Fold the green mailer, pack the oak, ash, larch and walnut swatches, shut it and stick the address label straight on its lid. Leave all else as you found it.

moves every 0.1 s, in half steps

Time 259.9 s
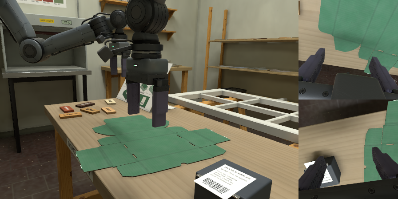C513 R498538369500600500445500584094e465440311 L469527482500600500555500416094e384503483

hold
B503498494
B508493479
B514488465
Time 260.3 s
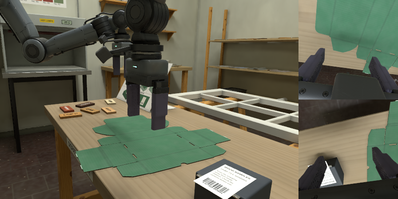C513 R497538366500600500448500585094e464440308 L472527479500600500552500415094e387503482

B516486461
B513489469
hold
hold
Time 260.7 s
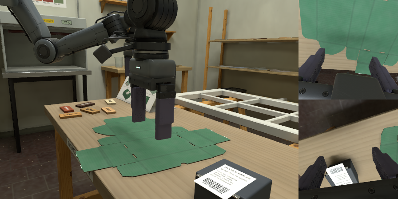C513 R500538353500600500455500589094e460440299 L484527468500600500545500411094e400503479

hold
hold
hold
hold
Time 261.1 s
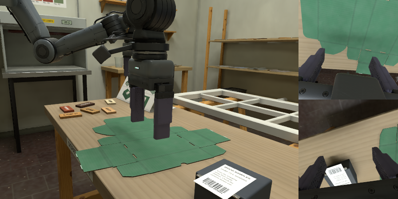C513 R499538354500600500455500589094e460440299 L483527469500600500545500411094e399503480

hold
hold
hold
L503498501502500499500
L514492503506504493500
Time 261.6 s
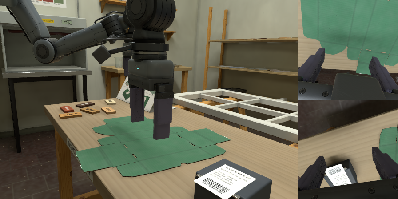C513 R499538354500600500455500589094e460440299 L483527469500600501545500411094e399503480

L533480508512508482500
L555464508521514472500
L573450505529522460500e521486541
L585436496533530452500e523482551
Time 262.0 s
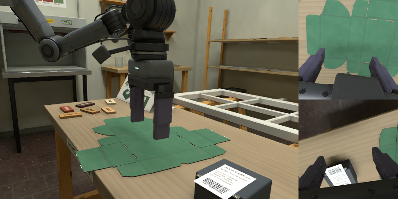C513 R499538354500600500455500589094e460440299 L495520470522597515536506407094e403501486

L586426478532538446500e527474562
L582424456533548443500e527466573
L566434433530558447500e528458581
L539456415527568455500e525450585
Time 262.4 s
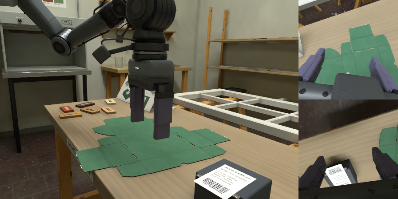C513 R499538354500600500455500589094e460440299 L512504461564574521507522403094e409493502

L507490409524574469500e522442588
L468532420521576487500e519434589
L433574445519574505500e512428588
L402606486519566525500e504428585
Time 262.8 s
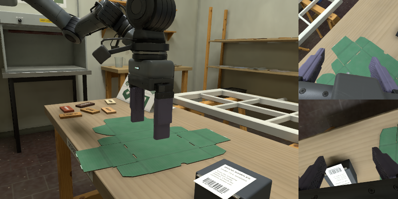C513 R499538354500600500455500589094e460440299 L507510445577564492459539418094e414478521

L376624530518556540500e497424579
L359626574521542552500e490424573
L350614605521528558500e487426564
L349592623522516560500e486430555
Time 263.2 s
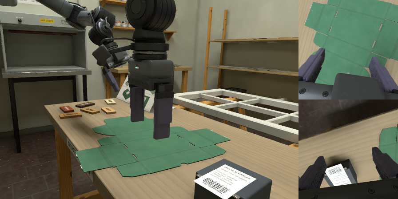C513 R499538354500600500455500589094e460440299 L477536458545587483423528442094e412462537

L356566629521506558500e486436545
L372542621519500553500e484446536
L394524601517496543500e487458527
L418512576513494533500e492466518
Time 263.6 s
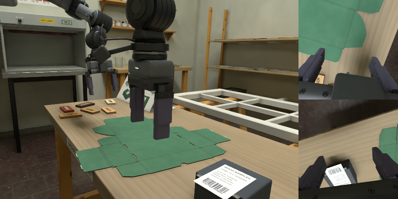C513 R499538354500600500455500589094e460440299 L450546484510599496416506446094e408451546

L448504547509494522500
L477500522
hold
hold
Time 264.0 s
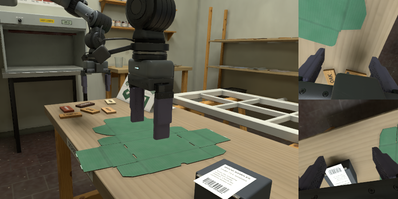C513 R499538354500600500455500589094e460440299 L443547491500600500417500444094e407448548

hold
R503500503500498500460 L499500498500500500460
R516502517500484500460 L500500500500500500460
R529506534500466500460 L500500500500500500460
